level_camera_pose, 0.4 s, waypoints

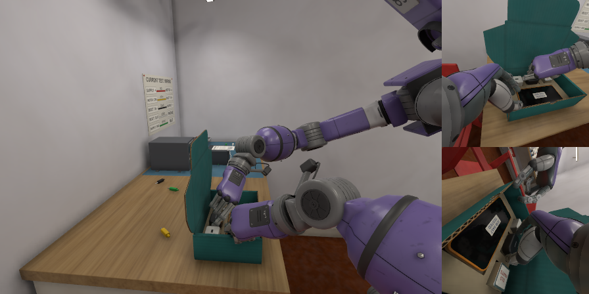R -19 335 531, -53 85 2, -11 -5 -99, 32, tips 15 14 124, 16 77 125, 6 45 63, -10 42 56. L 56 302 429, 5 78 62, 100 0 -8, 21, tips 15 -29 124, 24 -65 125, 6 -66 126, -10 -41 66. Base. Camera 375, -1 25 97, 100 2 0
R495584383447585502489495401032t500500500i500500500m500500500r500500500 L514575357505578562600500492021t500500500i500500500m500500500r500500500 B500500500

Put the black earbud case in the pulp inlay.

R495584382447585502489495401017t501515498i501486498 L514576357505578562600500492024t500503501m499500499
